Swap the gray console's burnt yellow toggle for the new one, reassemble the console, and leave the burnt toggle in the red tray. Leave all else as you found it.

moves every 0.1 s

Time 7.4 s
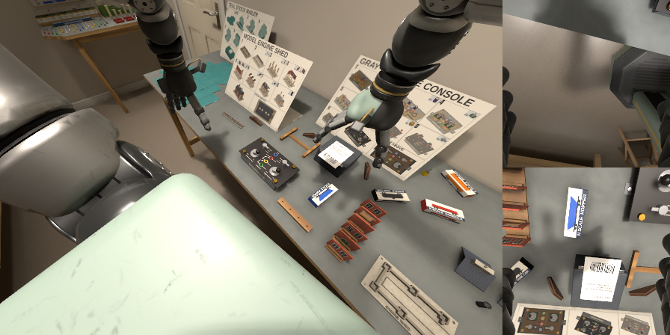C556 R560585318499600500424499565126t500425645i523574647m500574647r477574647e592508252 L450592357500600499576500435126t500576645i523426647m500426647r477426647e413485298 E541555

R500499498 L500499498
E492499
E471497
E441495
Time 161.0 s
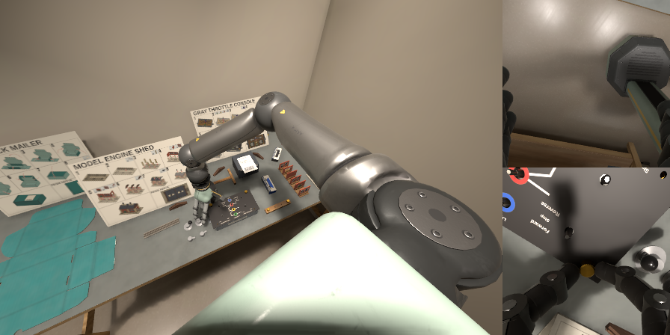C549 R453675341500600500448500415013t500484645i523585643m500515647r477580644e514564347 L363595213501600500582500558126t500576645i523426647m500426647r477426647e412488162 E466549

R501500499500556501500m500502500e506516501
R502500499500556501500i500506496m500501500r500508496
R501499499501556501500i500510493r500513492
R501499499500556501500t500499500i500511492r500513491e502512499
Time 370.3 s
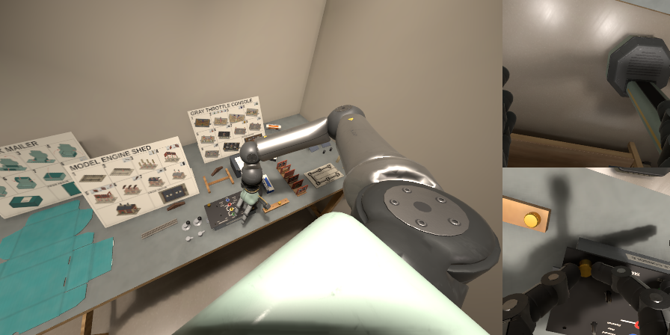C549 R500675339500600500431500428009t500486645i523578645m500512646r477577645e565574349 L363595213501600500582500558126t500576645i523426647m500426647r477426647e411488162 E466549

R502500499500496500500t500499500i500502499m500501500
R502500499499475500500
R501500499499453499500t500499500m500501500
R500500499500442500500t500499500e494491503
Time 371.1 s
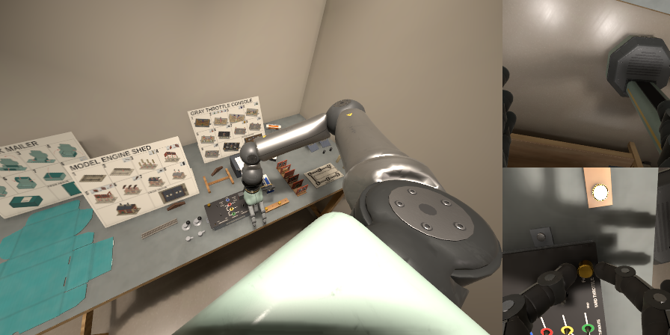C549 R500675339500600500548500412016t500482645i523580644m500515647r477577645e564570350 L363595213501600500582500558126t500576645i523426647m500426647r477426647e411488162 E466549

R501499500500443499500i500513492m500501500r500512494
R501500499500441500500i500514492r500518490e495491502
R501499499499441500500i500513491
R501499499499441500500i500510493r500512492
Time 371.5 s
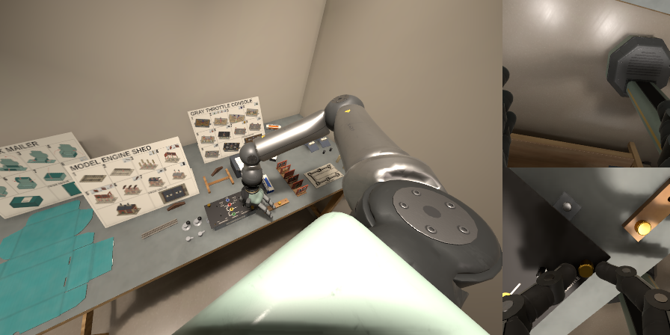C549 R500675339500600500598500481017t500482645i523594636m500516647r477593637e562567351 L363595213501600500582500558126t500576645i523426647m500426647r477426647e411488162 E466549

R501499499499442500500t500502500i500508493m500498500r500509493
R501499499500443500500t500505500m500495500
R501499500500446500500m500495500r500503497
R501499500500466500500t500505500m500494500e495494501
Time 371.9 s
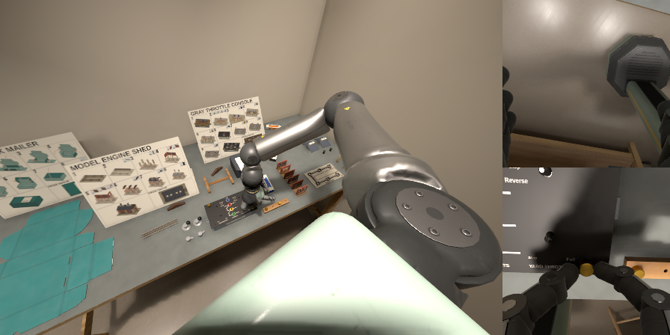C549 R500675339500600500579500561012t500485645i523602630m500514647r477601631e561565351 L363595213501600500582500558126t500576645i523426647m500426647r477426647e411488162 E466549

R500499500500491500500t500501500m500498499
R501500499500522500500t500503498i500499501m500493497r500502498
R500500499500547500500t500506497i500497503m500488495r500499500
R501500499501557501500t500508496i500495504m500485493r500496503
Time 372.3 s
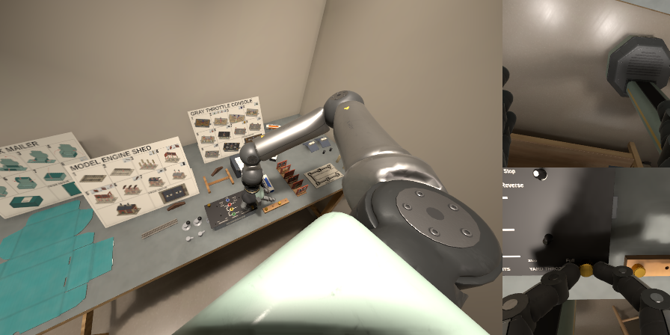C549 R500675339500600500587500550010t500485645i523602629m500513647r477599632e561566351 L363595213501600500582500558126t500576645i523426647m500426647r477426647e411488162 E466549

R501499499501559501500i500494505m500486494r500494504e503505499
R500499500501559500500t500508497i500494505m500486494r500495503
R500499500501558500500i500494505m500487495r500498502
R500499500501557501500i500493505
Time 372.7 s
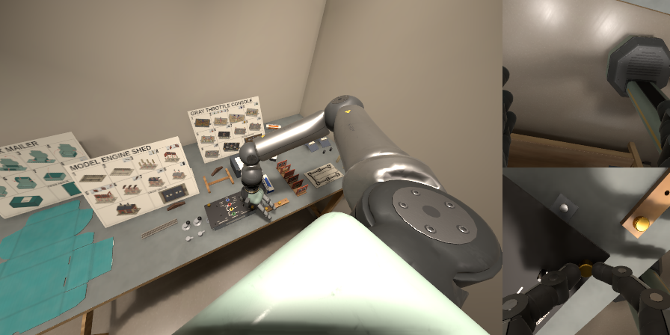C549 R500675339501600500588500453009t500486644i523595635m500512647r477588641e562569351 L363595213501600500582500558126t500576645i523426647m500426647r477426647e411488162 E466549

R501499500501557501500i500493504r500501499e504504499
R501499500500558501500i500493504
R501499500500559500500i500493504r500498501
R502499499501558500500i500493504r500496502
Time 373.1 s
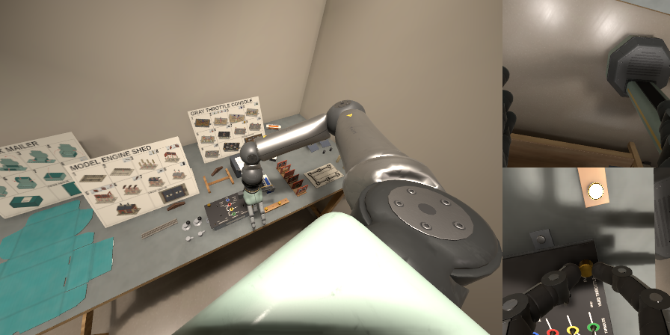C549 R500675339500600500520500402009t500486644i523587640m500513647r477588640e564571350 L363595213501600500582500558126t500576645i523426647m500426647r477426647e411488162 E466549

R502500499501558500500i500493504r500496503e501505499
R502500499500559500500i500493503r500496502
R502499499500555501500t500506498i500496502m500490496
R502499499501533500500t500502499i500501499m500497499r500500499
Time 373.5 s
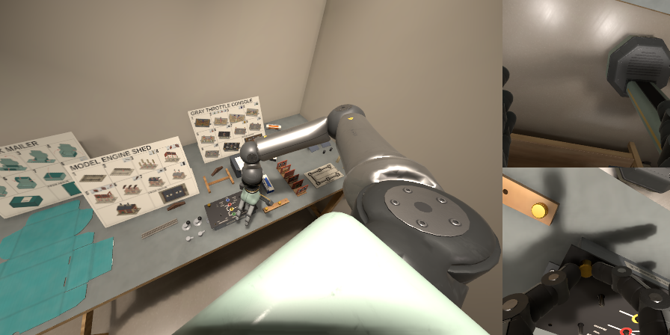C549 R500675339500600500438500421009t500486645i523579644m500512647r477583643e566574349 L363595213501600500582500558126t500576645i523426647m500426647r477426647e412488162 E466549

R502500498500508500500t500499500i500504498m500501500r500503498
R501500498500477500500
R501499499500453500500t500499500i500503499e496493502
R500499499499443500500t500499500m500501500
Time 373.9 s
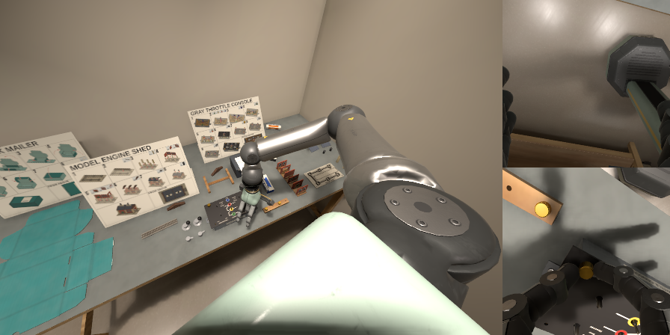C549 R500675339500600500461500408012t500484645i523583643m500514647r477586641e565573349 L363595213501600500582500558126t500576645i523426647m500426647r477426647e411488162 E466549

R500499499499441499500t500497500m500502500
R500500499500441499500
R500499500500443500500e496493502
R500499500499442500500i500501499r500501499
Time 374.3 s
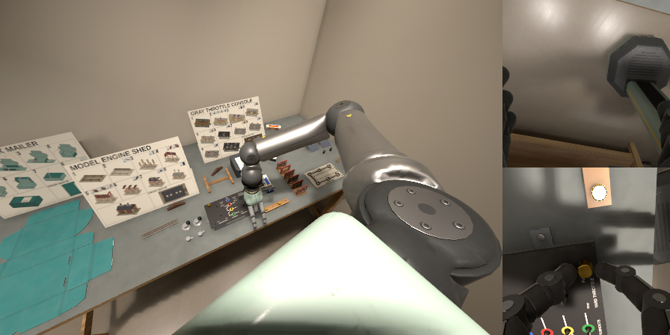C549 R500675339501600500536500407016t500482645i523584642m500516647r477586641e563571350 L363595213501600500582500558126t500576645i523426647m500426647r477426647e411488162 E466549

R501499499499441500500i500510494m500501500r500509494
R501500499499441500500i500513491r500512492e497492502
R501499499500441500500i500513491r500512492
R501499499500442500500i500510492r500509493
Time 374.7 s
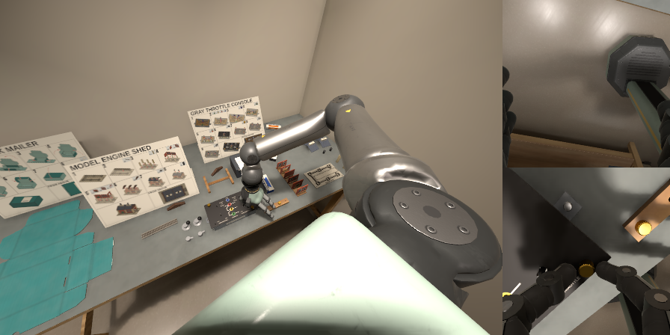C549 R500675339500600500595500470017t500482645i523593637m500516647r477595635e562567351 L363595213501600500582500558126t500576645i523426647m500426647r477426647e411488162 E466549

R501499499499442499500t500501500i500508494m500497499r500506495
R501499500499442499500t500505500m500494499
R501500500500446500500e495493501
R501499499500466500500t500505500m500495500
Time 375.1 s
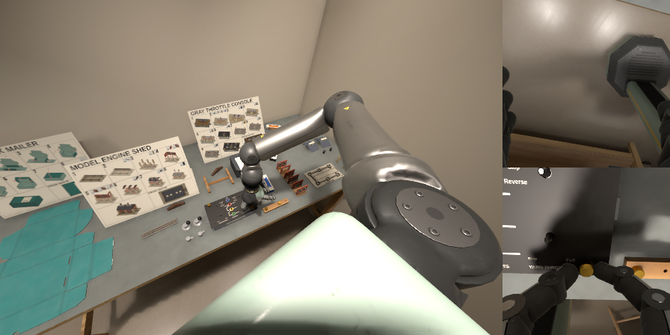C549 R500676339501600500579500561012t500484645i523603629m500514647r477602630e561565351 L363595213501600500582500558126t500576645i523426647m500426647r477426647e411488162 E466549

R501499499500491500500t500501500m500499500
R501500499500523500500t500502499i500499501m500493497r500499500
R500500500500547501500t500505498i500497503m500488495r500497503
R500500500501557501500t500508497i500493506m500486494r500494505e503507499
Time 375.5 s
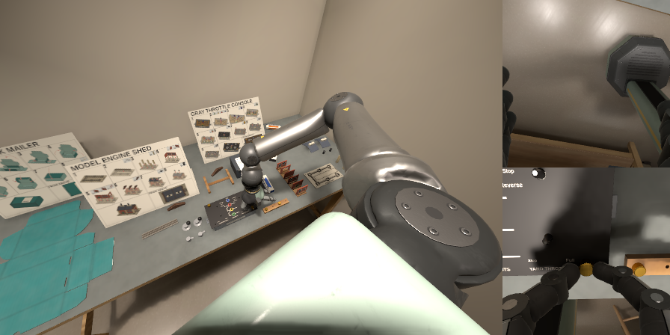C549 R500676339500600500592500539010t500485645i523602630m500513647r477601630e561567351 L363596213501600500582500558126t500576645i523426647m500426647r477426647e411488162 E466549

R500499499501558501500i500493506r500494505
R500499499501559500500t500508497i500493506r500494505
R500499500501558500500i500493505r500494505e501504500
R500499500501558500500i500494504r500493505
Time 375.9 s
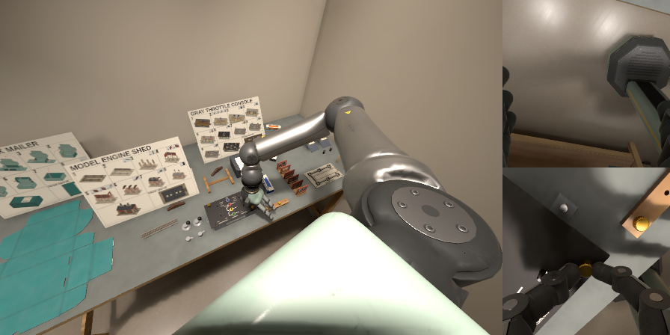C549 R500675339500600500588500453009t500486645i523594637m500512646r477595636e562568351 L363595213501600500582500558126t500576645i523426647m500426647r477426647e411488162 E466549

R501499500501557501500i500495503r500493505
R501500500501558501500i500495503r500496503
R501500500500559501500i500494504r500496502e502506498
R502499499500558500500
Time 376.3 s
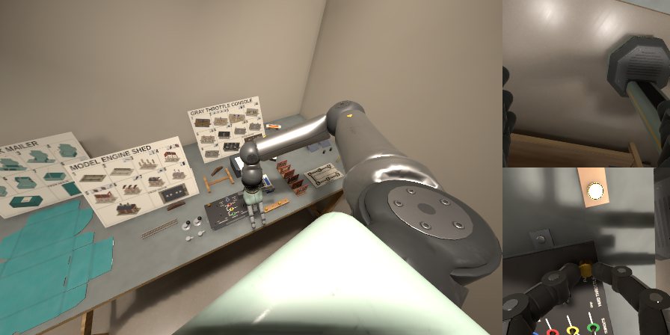C549 R500675339500600500531500405009t500486645i523588640m500512646r477589640e564571350 L363595213501600500582500558126t500576645i523426647m500426647r477426647e411488162 E466549

R502499499501558500500i500496502r500499500
R502500499501558500500i500499500r500496502e501505499
R502499499500553500500r500495503
R502499499500533500500i500498501r500494503
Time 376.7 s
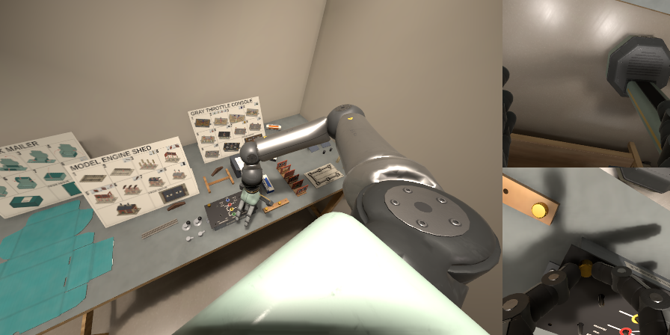C549 R500675339500600500446500416009t500486645i523583643m500512646r477585642e565574349 L363595213501600500582500558126t500576645i523426647m500426647r477426647e411488162 E466549

Ri500496502
R502500498500502500500
Rr500497501
hold
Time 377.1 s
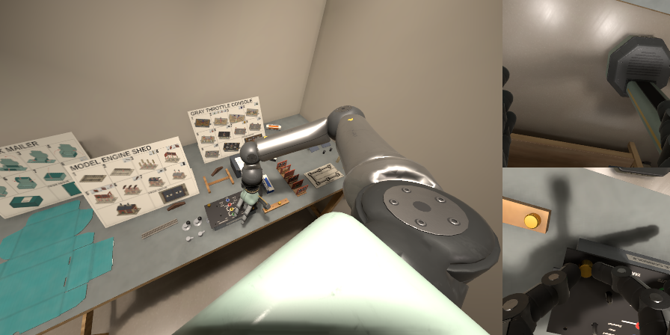C549 R500675339500600500430500428009t500486645i523581644m500512646r477580644e565574349 L363595213501600500582500558126t500576645i523426647m500426647r477426647e411488162 E466549

R502499499500499500500t500506498i500499500m500490496
Rt500502499m500497499r500501500
R502500499500496500500t500499500i500501500m500501500r500502499
R502500499500477500500
R502500499499456500500t500499500i500501500
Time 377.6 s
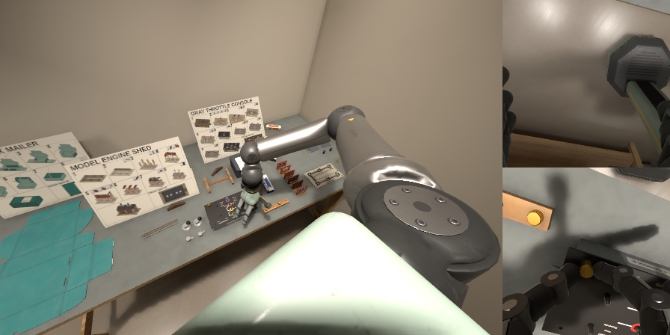C549 R500675339500600500441500419012t500485645i523581644m500514647r477580644e566574349 L363595213501600500582500558126t500576645i523426647m500426647r477426647e411488162 E466549

R501499499499446500500t500498500m500500499e495493502
R499499500500445500500t500497500m500502500
R499499500500447500500t500497500m500502500
R500500499500446499500t500499500
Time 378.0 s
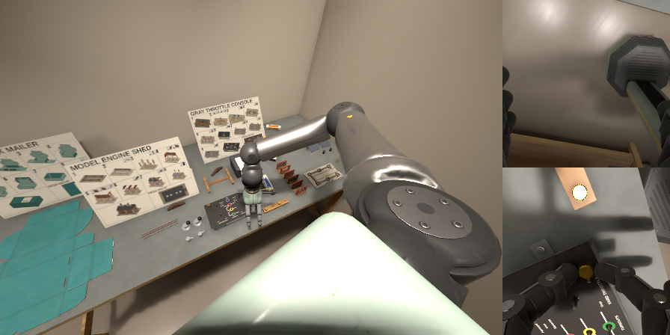C549 R500675339500600500519500402015t500483645i523581644m500515647r477580644e564572350 L363595213501600500582500558126t500576645i523426647m500426647r477426647e411488162 E466549

R500499499500446500500i500510494m500501500r500510495e495493502
R501499499499446500500i500516490r500516490
R501499499499447500500i500516489r500516490
R501499499499446500500i500511492r500513491
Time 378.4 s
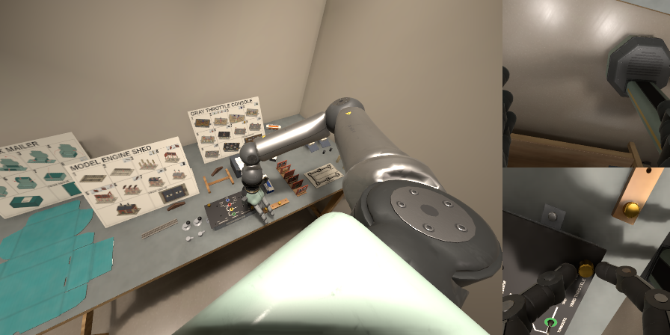C549 R500675339500600500585500447016t500482645i523593637m500516647r477593637e563569350 L363595213501600500582500558126t500576645i523426647m500426647r477426647e411488162 E466549

R501499499500445500500i500508493r500509493
R501499499500446500500i500506495e494491502
R501500499500446499500r500502498
R500499500500446499500t500502500m500498500
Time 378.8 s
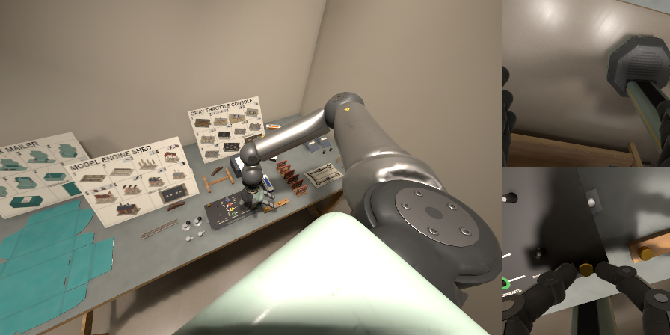C549 R500675339500600500599500517016t500482645i523601630m500516647r477600632e561566351 L363595213501600500582500558126t500576645i523426647m500426647r477426647e411488162 E466549

R501499500499446500500t500505500i500501499m500495500
R502499499499449500500
R502500499500468500500t500505500m500498500
R501499499500493500500t500501500m500498499
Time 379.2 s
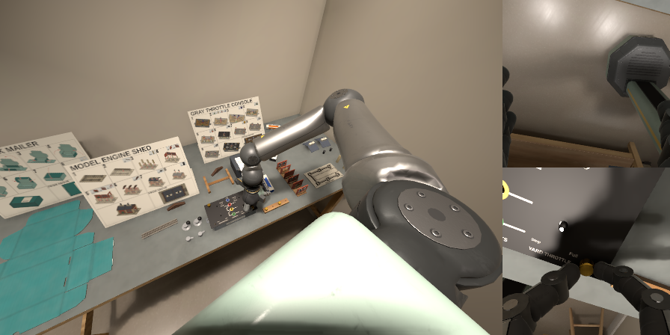C549 R500675339500600500558500581011t500485645i523602629m500514647r477599632e560564351 L363595213501600500582500558126t500576645i523426647m500426647r477426647e411488162 E466549

R500499500500521500500t500504498i500498502m500493497r500502498
R500500500500544500500t500507497i500495504m500487495r500499501e499503500
R501500500501554501500t500508496i500494505m500485494r500495504
R501500499501555501500i500494505r500494505
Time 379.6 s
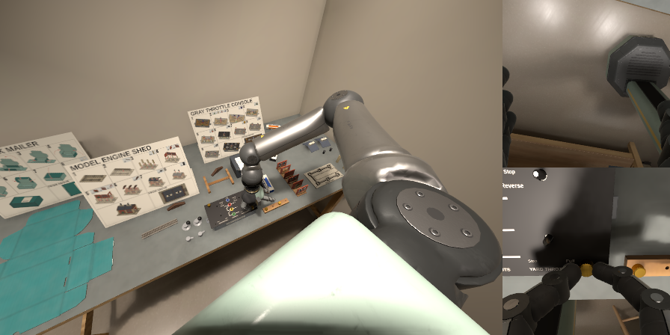C549 R500675339500600500592500540009t500486645i523599632m500513646r477598634e561565351 L363595213501600500582500558126t500576645i523426647m500426647r477426647e411488162 E466549

R500500499501554500500t500508497i500494505r500493505
R500499500500554500500i500493505
R500499500501554501500i500493505r500496503e502505499
R501500500501554501500i500493504r500495503
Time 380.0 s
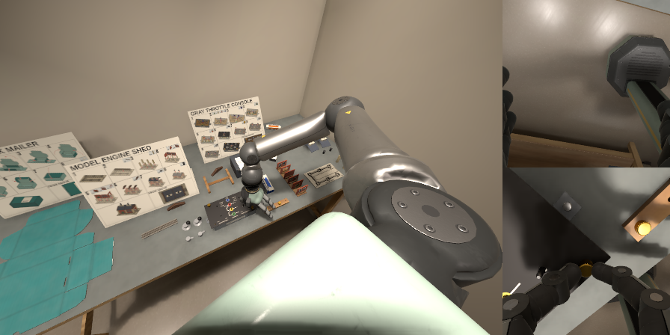C549 R500675339500600500595500470008t500486645i523592637m500512646r477591639e563569350 L363595213501600500582500558126t500576645i523426647m500426647r477426647e411488162 E466549

R501500500501554500500i500493504
R501500500500554500500i500493504r500498501e501506499
R501500500500554501500i500493504r500497502
R502499500501555501500i500493503r500496502
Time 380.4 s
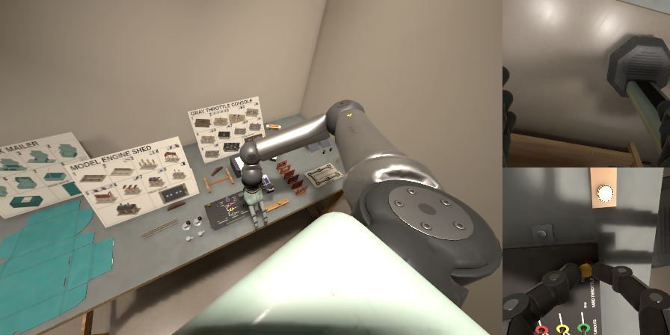C549 R500675339500600500534500406008t500486645i523583643m500512646r477587641e564571350 L363595213501600500582500558126t500576645i523426647m500426647r477426647e411488162 E466549

R502499499501554500500e501504499
R502500499501554500500i500496502r500499501
R502500499500554500500r500498501
R502500499500551500500t500506497i500499500m500490496e501505499
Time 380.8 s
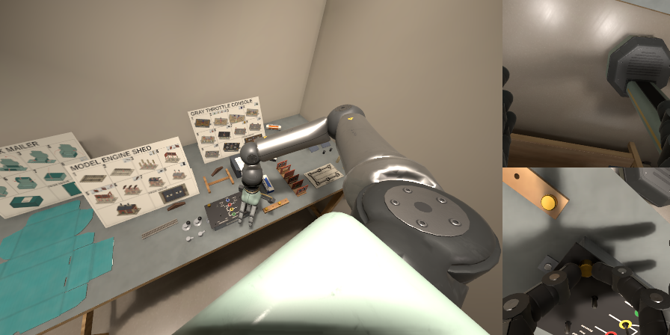C549 R500675339500600500463500407008t500486645i523578645m500512646r477584643e565574349 L363595213501600500582500558126t500576645i523426647m500426647r477426647e411488162 E466549

R502500499500531500500t500502499i500500499m500497499r500499500
R502500499500506500500t500499500i500501499m500501500
R502500499500477500500
R501499499500453500500t500499500
